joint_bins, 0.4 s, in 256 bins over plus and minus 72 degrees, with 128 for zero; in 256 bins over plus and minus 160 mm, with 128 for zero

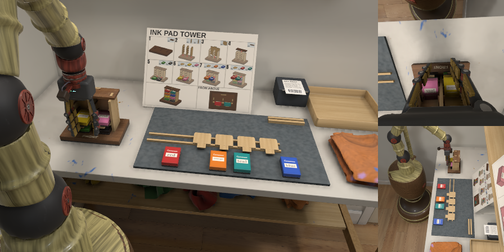R joints -31 -7 30 113 0 44 11, 392 218 66, 0 0 -100, -34 94 0, 55. Torso joints 70. Base. Camera -203 -417 662, 74 34 -58, 43 -90 3

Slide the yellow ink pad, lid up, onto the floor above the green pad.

128 129 128 126 128 128 128 105 128 128 128 128
